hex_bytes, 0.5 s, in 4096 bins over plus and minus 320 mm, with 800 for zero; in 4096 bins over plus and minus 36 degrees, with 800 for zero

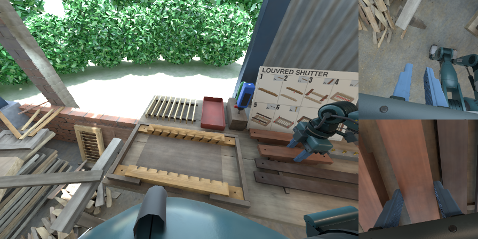R 464 456 294, 0 100 0, -14 0 -99, 50. L -416 289 87, 0 100 0, 99 0 15, 20. Base. Head -9 43. Camera 493, 0 68 73, 100 0 0

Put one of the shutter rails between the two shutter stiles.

7F58037497FA8047FEA37800800800800800800D14800800800800800
